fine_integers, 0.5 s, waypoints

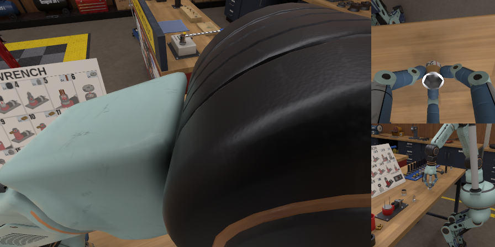R 178 401 52, 0 2 -100, 58 81 1, 24, tips 0 -20 145, 17 10 145, -17 10 145. Base. Camera 53 185 566, 62 -21 -75, -32 -95 0
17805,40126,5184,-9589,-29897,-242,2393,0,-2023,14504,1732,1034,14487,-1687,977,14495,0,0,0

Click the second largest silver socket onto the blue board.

20511,28009,6410,-8220,-30417,-232,923,0,77,13404,-768,-466,12787,1013,-623,12595,0,21,0
